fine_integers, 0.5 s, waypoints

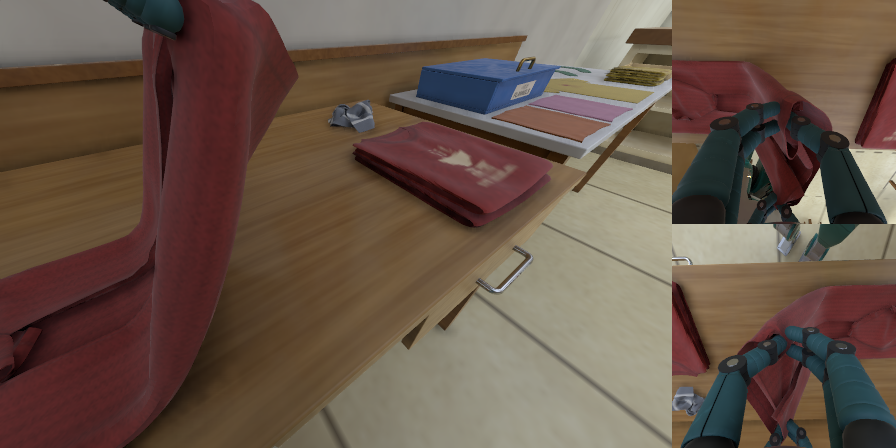R 329 69 1062, 0 0 -100, -60 80 0, 0, tips 0 -5 146, 12 9 146, -12 9 146. L 475 169 1064, 0 0 -100, 57 -82 0, 0, tips 0 5 146, 12 -12 147, -12 -10 146. Base. Head 0 42. Camera 192 0 1051, 74 0 -67, 0 -100 0
32894,6869,106157,9942,-29792,-15,0,0,-453,14557,1152,904,14618,-1152,908,14611,47520,16857,106388,-29954,-9436,73,0,0,546,14649,1151,-1155,14689,-1151,-1037,14646,0,0,0,-5,7335

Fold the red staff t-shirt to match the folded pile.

32882,6827,106234,9929,-29763,93,0,0,2300,12780,1152,-1221,13534,-1151,-1173,13553,47555,16856,106450,-29956,-9438,71,0,0,-2409,12768,1152,1166,13597,-1152,1160,13628,-783,1174,-1,-8,7334
